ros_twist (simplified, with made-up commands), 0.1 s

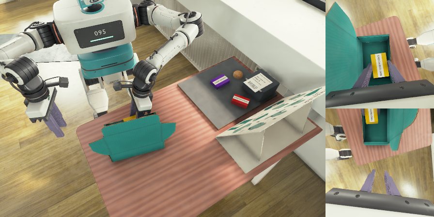R 520 -225 951, 9 0 -100, 97 -22 9, 34. L 509 35 853, 0 -25 -97, -100 -2 0, 55. Base. Camera 1029 -5 1608, -57 18 -80, 33 94 -3

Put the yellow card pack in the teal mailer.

right_twist: {linear: {x: 0.000, y: 0.000, z: 0.000}, angular: {x: 0.00, y: 0.00, z: 0.00}}
right_gripper: {position: 0.034}
left_twist: {linear: {x: -0.002, y: -0.231, z: -0.122}, angular: {x: 0.07, y: 0.06, z: -0.28}}
left_gripper: {position: 0.053}
cmd_vel: {linear: {x: 0.000, y: 0.000}, angular: {z: 0.00}}
